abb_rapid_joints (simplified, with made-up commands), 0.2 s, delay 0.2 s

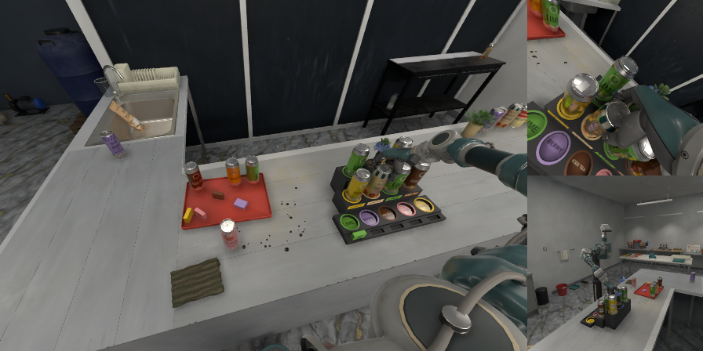R joints 68 96 -96 65 140 -39 -54, 381 -680 180, 2 3 -100, 100 -4 1, 48, tips 15 14 125, 24 78 126, 7 75 125, -10 43 56, -22 41 51. Torso joints 897. Base. Head -28 46. Camera 123 -47 719, 61 -32 -72, -47 -88 0
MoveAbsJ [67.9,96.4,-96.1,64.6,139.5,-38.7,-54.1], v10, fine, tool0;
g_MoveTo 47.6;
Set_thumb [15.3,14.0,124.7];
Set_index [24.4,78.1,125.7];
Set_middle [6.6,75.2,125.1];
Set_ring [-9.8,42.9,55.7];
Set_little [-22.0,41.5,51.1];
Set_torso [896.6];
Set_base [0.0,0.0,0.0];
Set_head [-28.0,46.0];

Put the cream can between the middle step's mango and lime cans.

MoveAbsJ [67.8,96.4,-96.4,64.6,140.0,-38.5,-54.6], v10, fine, tool0;
g_MoveTo 33.0;
Set_thumb [17.4,37.0,120.7];
Set_index [22.6,64.9,123.7];
Set_middle [6.1,67.0,123.0];
Set_ring [-9.9,43.0,55.4];
Set_little [-21.7,41.5,51.1];
Set_base [0.0,-0.1,0.0];
Set_head [-28.1,46.0];
